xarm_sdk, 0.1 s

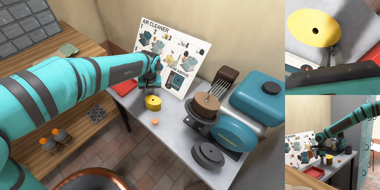R 704 54 745, 0 0 -100, -59 81 0, 14. Camera 336 -225 1363, 44 40 -80, 59 -81 -8
arm.set_servo_cartesian([704.4, 54.5, 744.7, 179.9, -0.1, -143.8])
arm.set_gripper_position(112)

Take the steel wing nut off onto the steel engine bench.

arm.set_servo_cartesian([705.2, 54.7, 734.8, 179.9, 0.0, -143.8])
arm.set_gripper_position(50)
